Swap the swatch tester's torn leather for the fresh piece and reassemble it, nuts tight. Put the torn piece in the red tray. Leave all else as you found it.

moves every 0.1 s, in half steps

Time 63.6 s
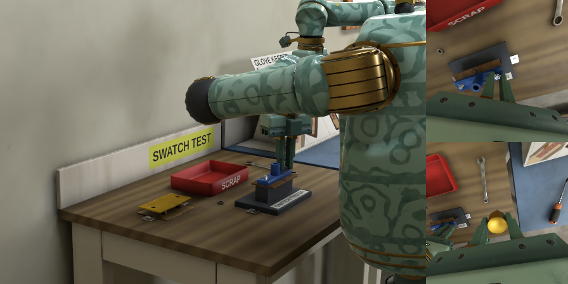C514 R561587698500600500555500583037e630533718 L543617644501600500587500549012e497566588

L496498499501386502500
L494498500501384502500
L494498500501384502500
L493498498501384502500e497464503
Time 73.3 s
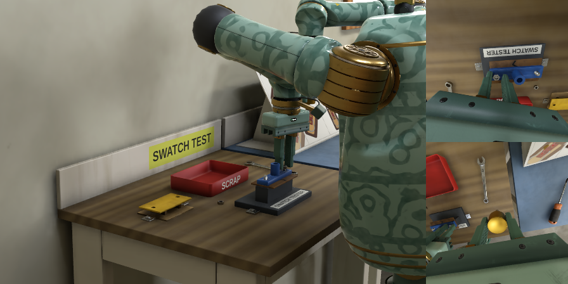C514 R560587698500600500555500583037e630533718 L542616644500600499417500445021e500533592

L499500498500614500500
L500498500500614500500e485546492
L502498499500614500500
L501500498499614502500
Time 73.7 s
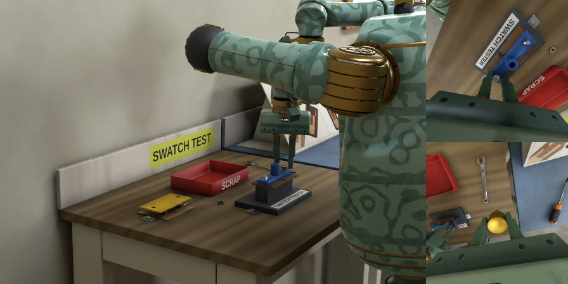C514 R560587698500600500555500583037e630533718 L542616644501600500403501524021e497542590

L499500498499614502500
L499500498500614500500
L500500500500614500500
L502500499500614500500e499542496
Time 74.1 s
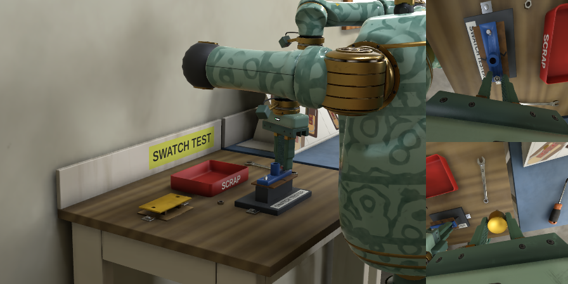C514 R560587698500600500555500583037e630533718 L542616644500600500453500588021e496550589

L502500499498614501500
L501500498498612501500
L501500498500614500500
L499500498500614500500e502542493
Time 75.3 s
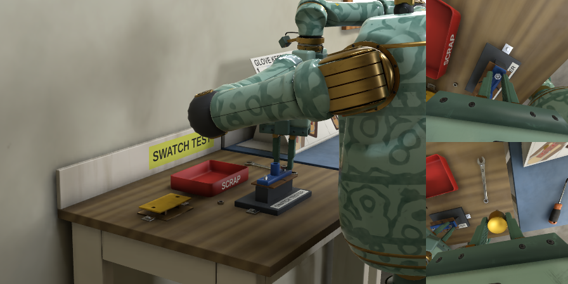C514 R560587698500600500555500583037e630533718 L542616644500600500593500464021e499573587

L502498499500540500500
hold
hold
hold
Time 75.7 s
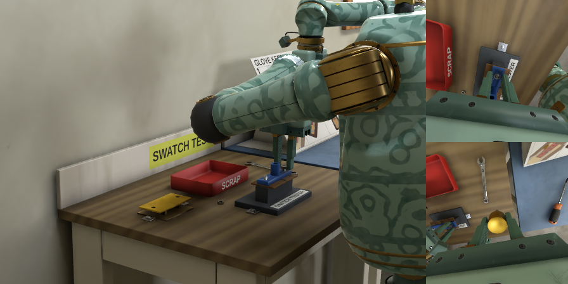C514 R560587698500600500555500583037e630533718 L542616644500600500585499448021e500575587

L499500498501490502479
L499498498501478502500
L499498498500450500500
L500498500500422500500
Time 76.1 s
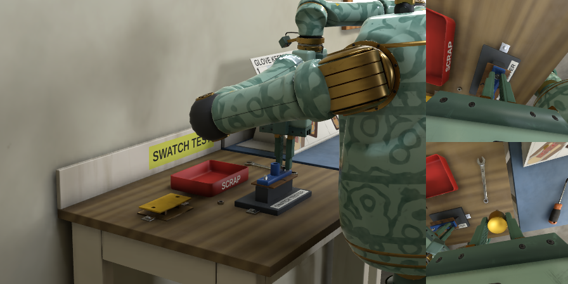C514 R560587698500600500555500583037e630533718 L542616644500600500593500464012e499573587

L500498500500402500500e488468503
L498498501501394502500
L498498501501390502500
L498496501501390502500e492466502
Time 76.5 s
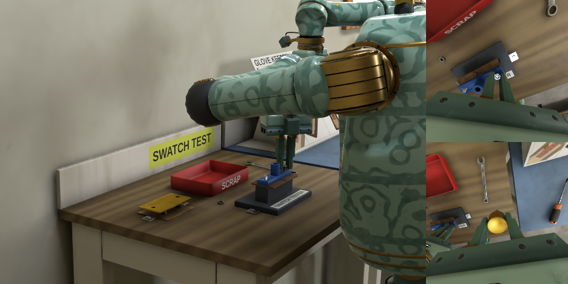C514 R561587698500600500555500583037e630533718 L543616644500600499593500536012e497566588

L496496499501390502500
L496496499501390502500
L494496500501388502500
L493496498501390502500
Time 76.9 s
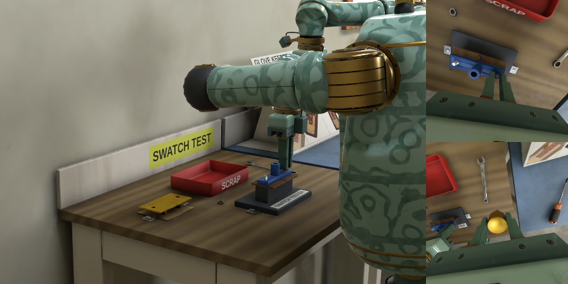C514 R561587698500600500555500583037e630533718 L543616645501600499540500592012e496559589

L493496498501390502500
L493496496501388502500e499462504
L493494496499390502500
L493494496499390502500
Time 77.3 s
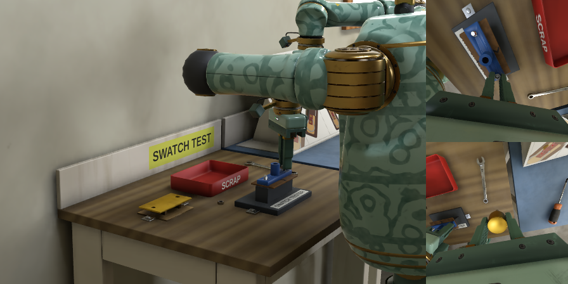C514 R561587698500600499555500583037e630533718 L543616645501600500462500593012e496551589

L494494493499390502500
L494494493499390502500
L495494491499390502500e506460505
L495494491498390501500
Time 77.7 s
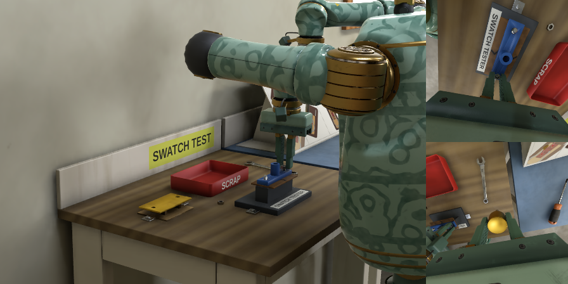C514 R561587698500600499555500583037e630533718 L543616645501600501407500538012e497543591

L497494490498390501500
L497494490498390501500
L499492490498388501500
L500492492498390501500
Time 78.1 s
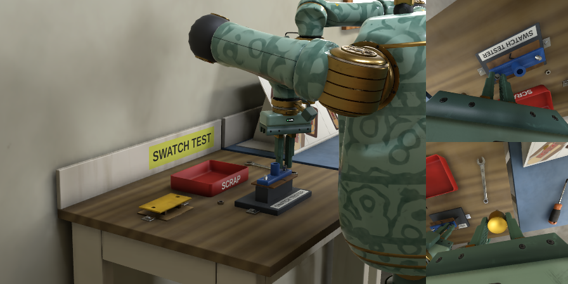C514 R560587698500600499555500583037e630533718 L542616645500600501409500459012e499535592

L502492491498392501500
L502492491500394500500
L504492493499410498500
L504492493499430498500
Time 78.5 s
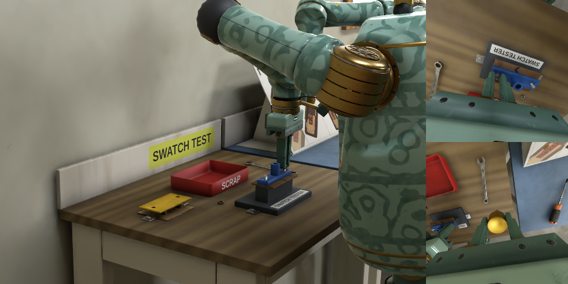C514 R560587698500600500555500584037e630533718 L542616645500600500459500409012e503526593

L503496495500460500500
hold
hold
L503498495498500499500
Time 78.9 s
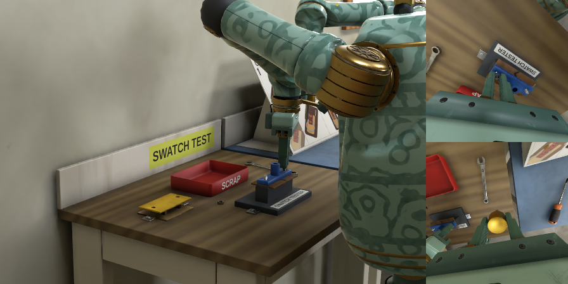C514 R560587698500600500555500583037e630533718 L542615645499600500476500403012e505524594

hold
hold
L501486498
L497476503500504500500
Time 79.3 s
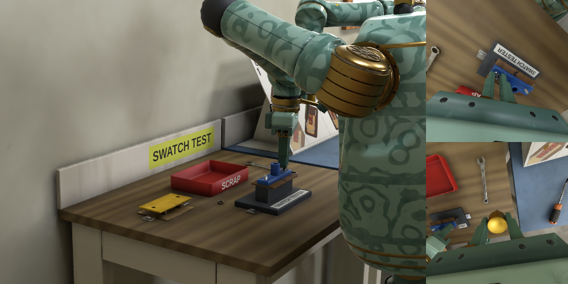C514 R560587698500600500555500583037e630533718 L542614645500600499476499403012e505524594

L478484517500514500500
L463500530500526500500
L456516534500534500500
L459524531500536500500
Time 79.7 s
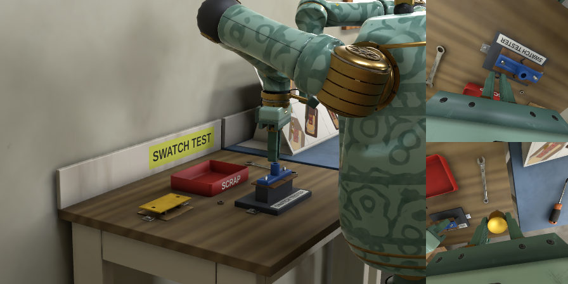C514 R560587698500600500555500583037e630533718 L535614650500600499461499408012e503528593

L462532528500536500500
L466536525501538502500
L471542521501538502500
L475546520501536502500
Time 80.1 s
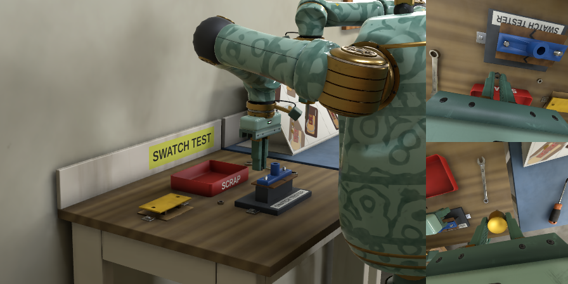C514 R560587698500600500555500583037e630533718 L528622656500600499437499422012e501539594

L482550516502530499500
L486552510502522499500
L493542504501512502500
L498528501
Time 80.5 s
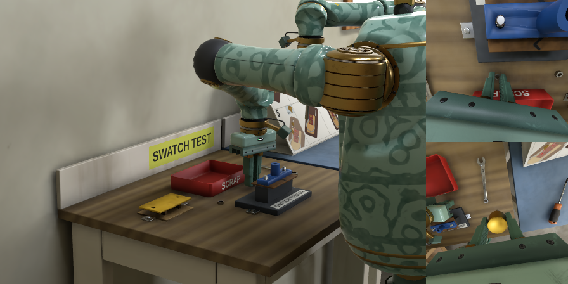C514 R560587698500600500555500583037e630533718 L525632658500600499425500434012e501549596

hold
L501502498
hold
hold
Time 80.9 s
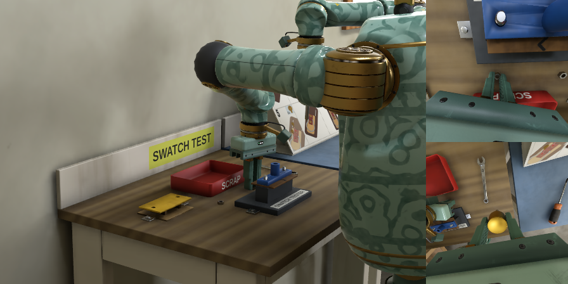C514 R560587698500600500555500583037e630533718 L525633658500600500425499434012e502549596

L501502498500500500532
hold
hold
hold
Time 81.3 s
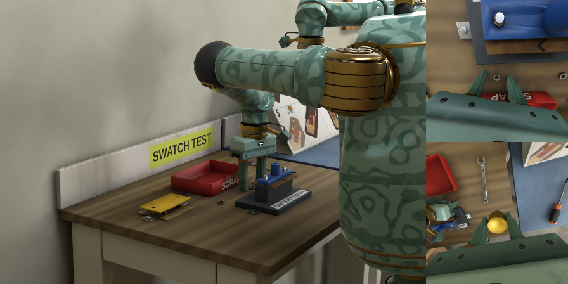C514 R560587698500600500555500583037e630533718 L525634658500600500425500434044e502550596

L500492500
L500478500500500500500
L503458497500512500500
L507438490500530500500
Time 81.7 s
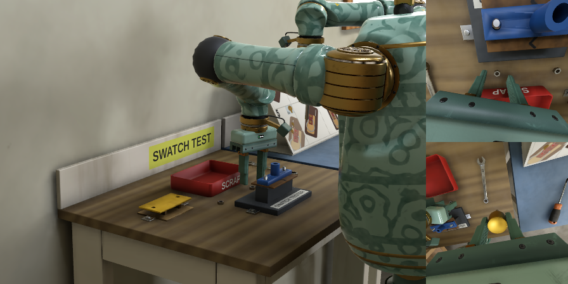C514 R560587698500600500555500583037e630533718 L525628658500600500421500439044e501547595

L512426478500554500500
L520422463500580500500
L527428448498596501500
L533436436498600501500
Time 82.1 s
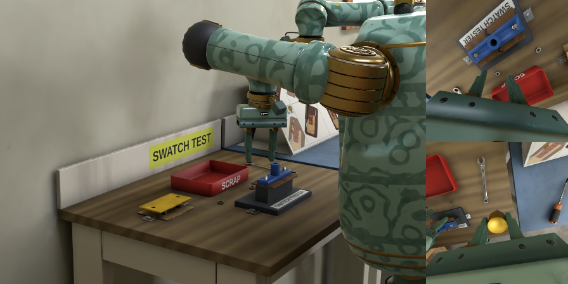C514 R560587698500600500555500583037e630533718 L529612649499600500400499493044e496539589

L536460431498598499500
L537490429498592499500
L531520441498574501500
L519544465498546501500
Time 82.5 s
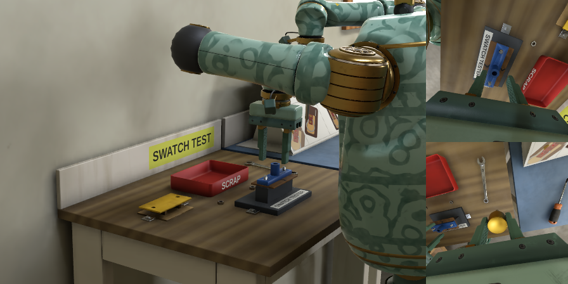C514 R560587698500600500555500583037e630533718 L536612636500600500413499550044e491540582

L509552483498524501500
L504542493
L501526498
hold
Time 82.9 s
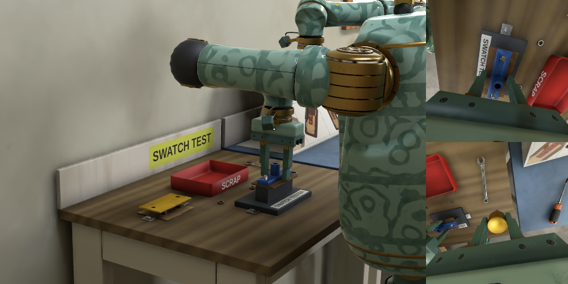C514 R560587698500600500555500583037e630533718 L536619635500600500417500556044e491547582

L502502499
hold
hold
L501498498500500500460
L501498498500500500460
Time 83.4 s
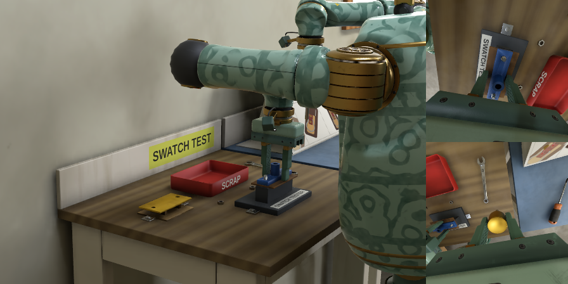C514 R560587698500600500555500583037e630533718 L536619635499600500417499556028e491547582

L499498498500500500462
hold
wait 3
L501484498
L501470496
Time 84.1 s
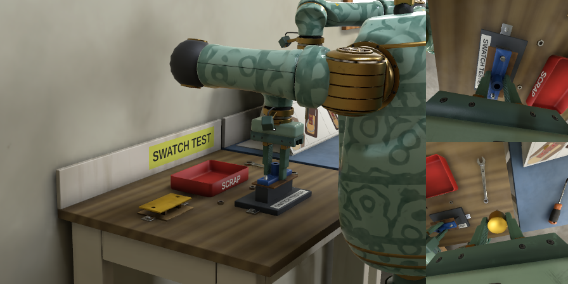C514 R560587698500600500555500583037e630533718 L536619635500600500417500556028e491546582

L496454493
L487448483
L459458460e474478447
L434474440
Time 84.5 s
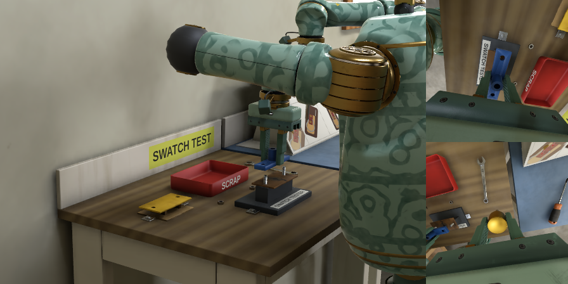C514 R561587698500600499555500583037e630533718 L533609631499600500417500556028e488540576

L421496431
L421514431
L424532433
L429544435
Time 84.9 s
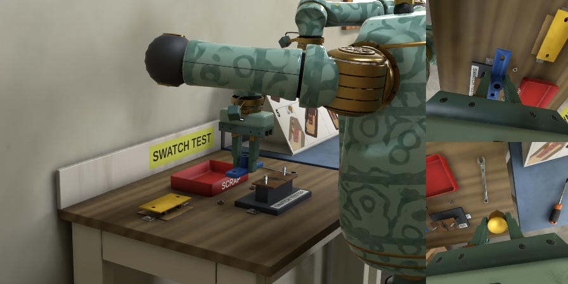C514 R560587698500600500555500583037e630533718 L516612618500600500417500556028e481543556

L435562442
L448574451
L466572468
L483562484
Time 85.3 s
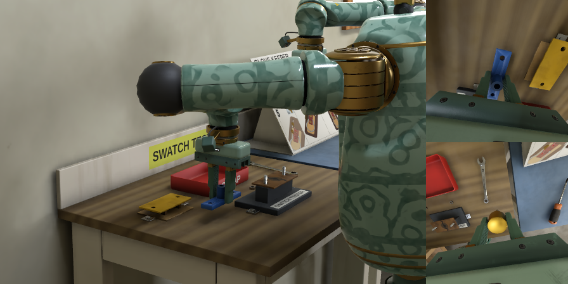C514 R560587698500600500555500583037e630533718 L505626608500600500417500556028e479554542

L494544493
L499528496
L499512498
hold
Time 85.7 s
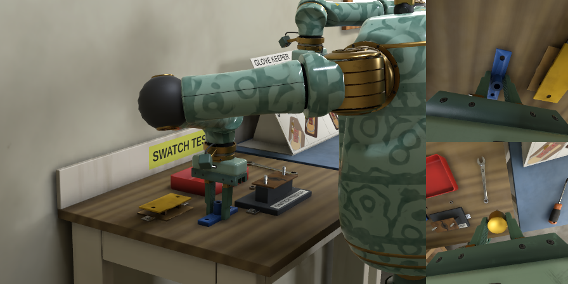C514 R560587698500600500555500583037e630533718 L504633607500600500417500556028e480558541

hold
L502500499500500500540
L502500499500500500540
L502500499500500500540
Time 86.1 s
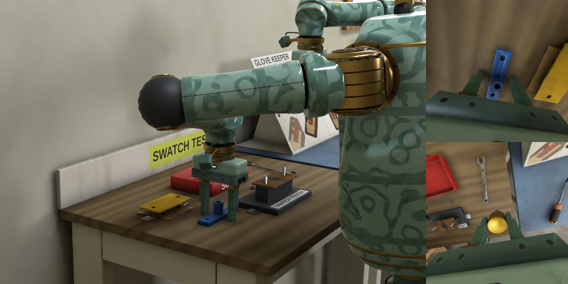C514 R560587698500600500555500583037e630533718 L504633607500600500417500556068e480558541

L500500500500500500514
hold
hold
L502496499
L502486499
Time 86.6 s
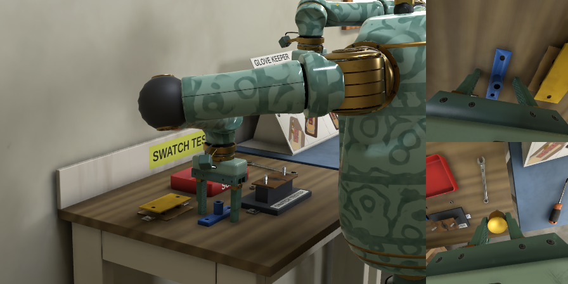C514 R560587698500600500555500583037e630533718 L504633607500600500417500556072e480558542

L503472503
L514452513
L530438524
L550438542
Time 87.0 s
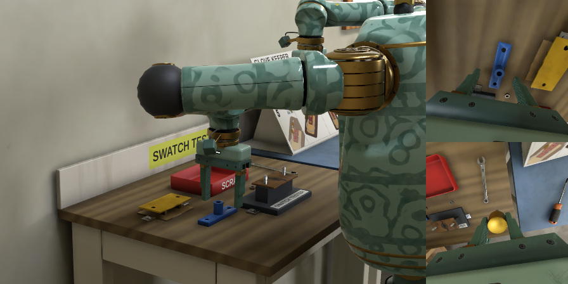C514 R560587698500600500555500583037e630533718 L507624609500600500417500556072e479552545

L564448554
L572462562
L576472565
L578484567
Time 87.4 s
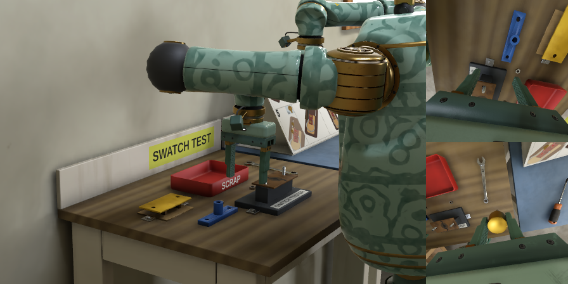C514 R560587698500600500555500583037e630533718 L521616622500600499417500556072e482545563

L576494565e535500592
L567512557
L553526545
L530532524
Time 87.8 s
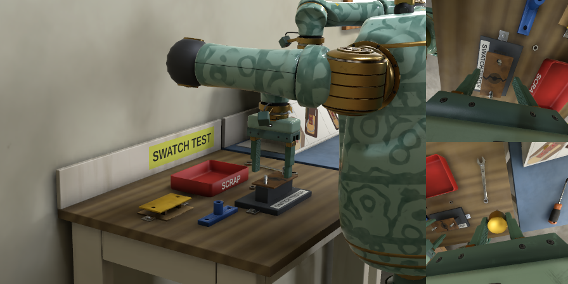C514 R560587698500600500555500583037e630533718 L535618634499600499417500556072e490547580

L510528507
L501516498
L499506498
hold
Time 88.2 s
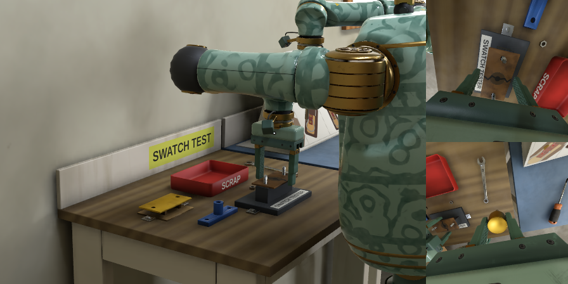C514 R560587698500600500555500583037e630533718 L537622635500600499417500556072e491550582

hold
L500498500500500500482
hold
hold
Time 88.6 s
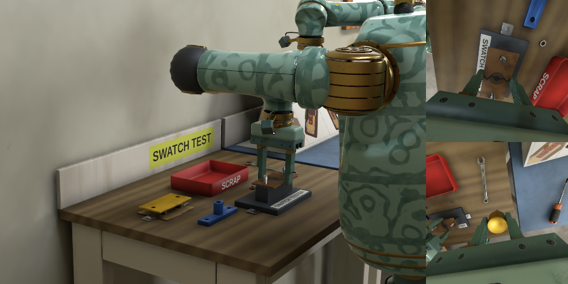C514 R560587698500600500555500583037e630533718 L536622635500600499417500556057e491550582

hold
hold
L501484498
L500470500
L499458502
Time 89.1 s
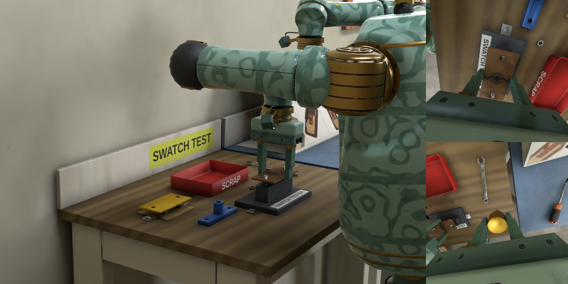C514 R560587698500600500555500583037e630533718 L536618635500600499417500556057e490548582

L490454507
L466466527
L441484547
L426502559
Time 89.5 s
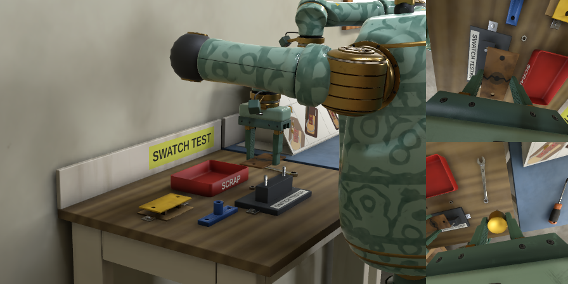C514 R560587698500600500555500583037e630533718 L528612642500600499417501556057e491544582

L421514565
L421520565
L421524563
L422528560
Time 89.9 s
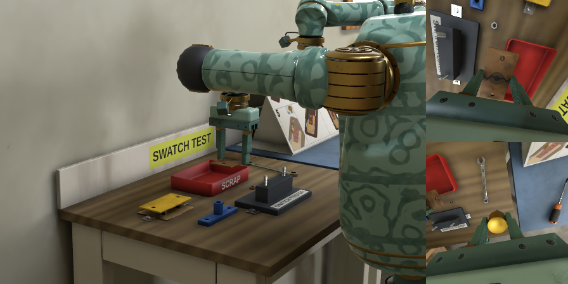C514 R560587698500600500555500583037e630533718 L511617656501600499417501556057e493550586

L429528556
L448522542
L468514526
L485506513
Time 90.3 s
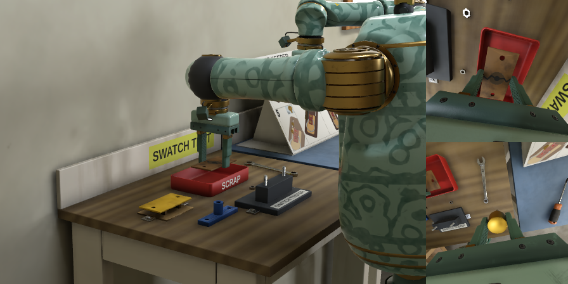C514 R560587698500600500555500583037e630533718 L501621664500600499417501556057e499555592

L495500504
hold
hold
L498512501
L497526503
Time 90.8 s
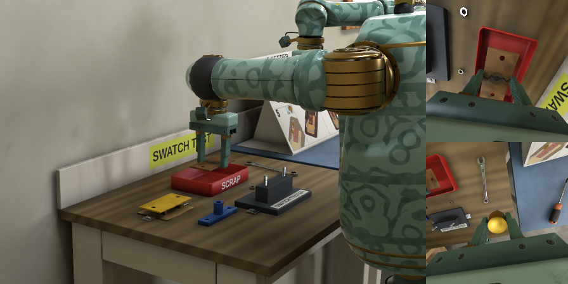C514 R560587698500600500555500583037e630533718 L501621665500600500417500556057e499556593

L497542505
L497550505
L499542502
L500528500
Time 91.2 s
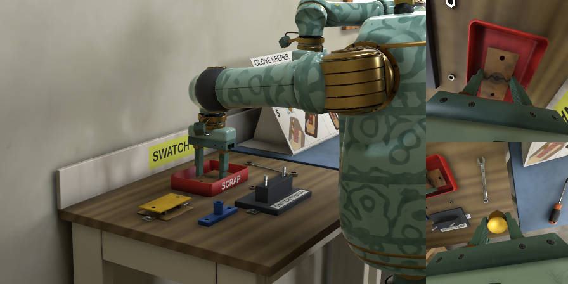C514 R560587698500600500555500583037e630533718 L500631666500600499417500556057e502562595

L499512498
hold
hold
hold
hold
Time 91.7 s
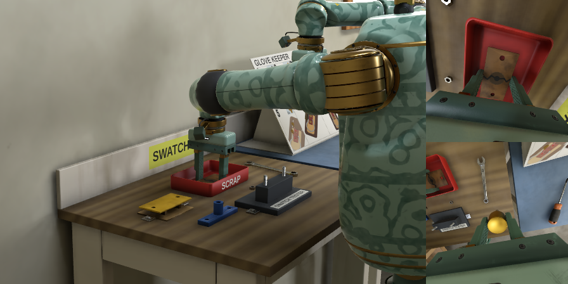C514 R560587698500600500555500583037e630533718 L500633666500600500417500556057e502563595

L502498499500498500510
L502498499500498500509
L500500500500500500500
hold
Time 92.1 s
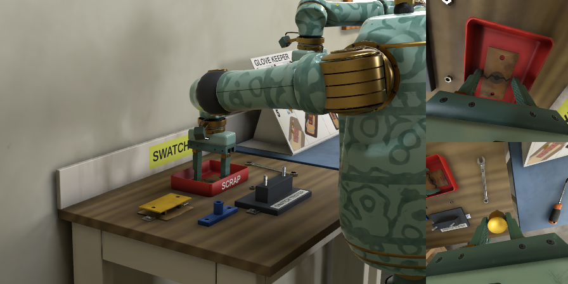C514 R560587698500600500555500583037e630533718 L500633666500600500417500555066e503563595

L502492499
L502480499
L499460498
L498442494
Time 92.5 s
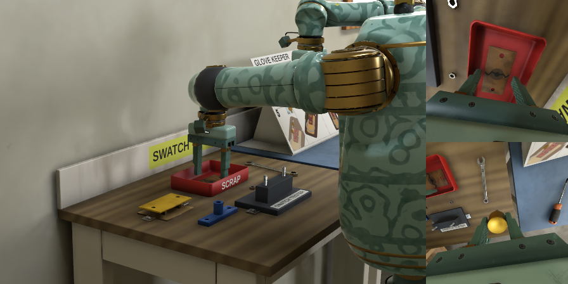C514 R560587698500600500555500583037e630533718 L500627666500600500417500555066e502561594

L489440476
L474452447
L462468421
L456482409
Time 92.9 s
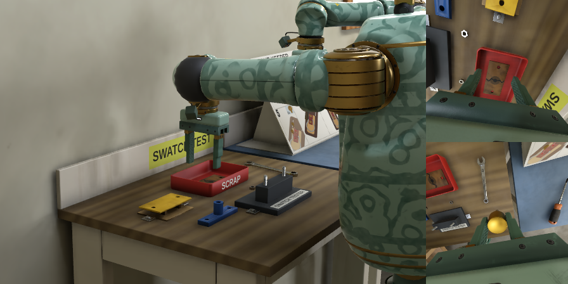C514 R560587698500600499555500583037e630533718 L494618654499600500417500555066e493555584

L455492405
L456498407
L453504405
L455506405
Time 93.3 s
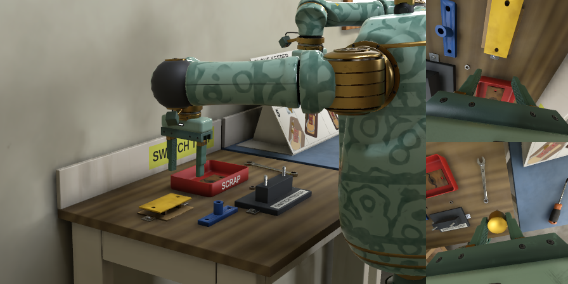C514 R560587698500600499555500583037e630533718 L484618634500600500417500555066e483554565

L456508407
L458508412
L466508427
L477506449
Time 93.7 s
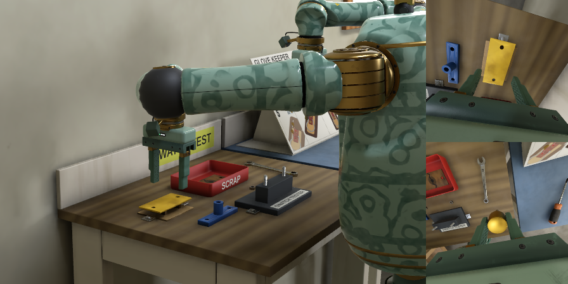C514 R560587698500600500555500583037e630533718 L476620618500600500417500555066e480555547

L488504472
L497502488
hold
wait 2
L500508500500500500508
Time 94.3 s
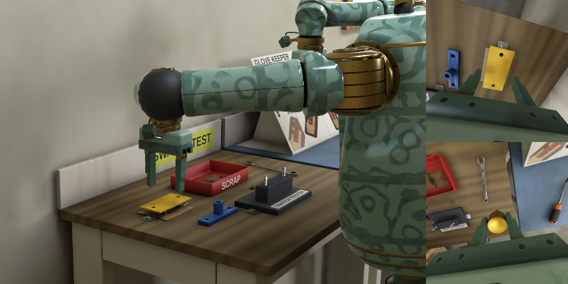C514 R560587698500600500555500583037e630533718 L475620616500600500417500555066e480555544

L502518501
L504530501
L504536501
L502534501
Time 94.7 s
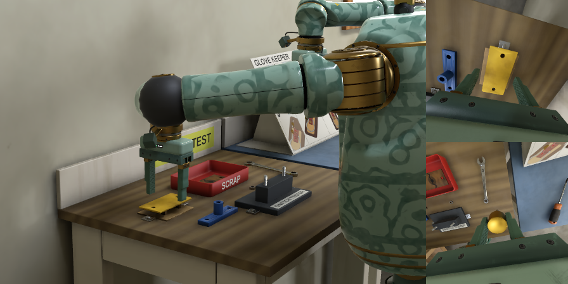C514 R560587698500600500555500583037e630533718 L476626616500600499417500555074e480559545

L500524500
hold
hold
hold
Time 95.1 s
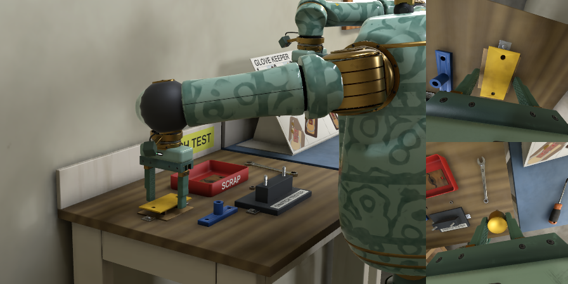C514 R560587698500600500555500583037e630533718 L476629616500600500417500555074e480561545

L502500499500500500480
hold
hold
hold
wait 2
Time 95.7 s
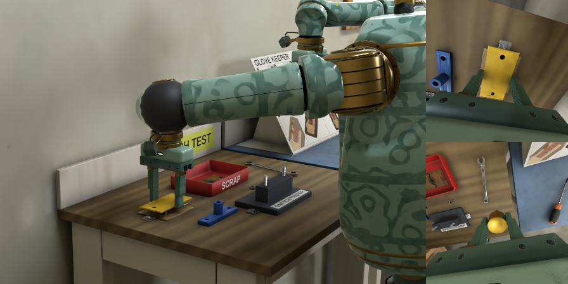C514 R560587698500600500555500583037e630533718 L476629616500600499417500555057e480561545

L500486500e498486501
L504470501
L523450506
L548442513
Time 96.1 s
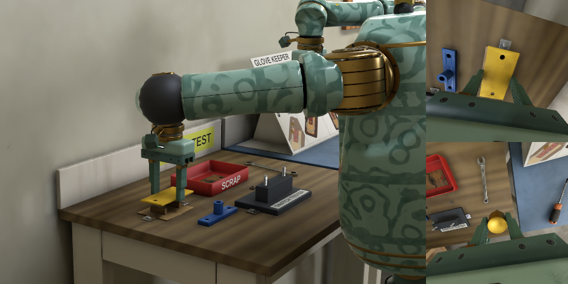C514 R560587698500600500555500583037e630533718 L478624617500600500417500555057e480557545

L573446522
L589458528
L599470531
L599478533
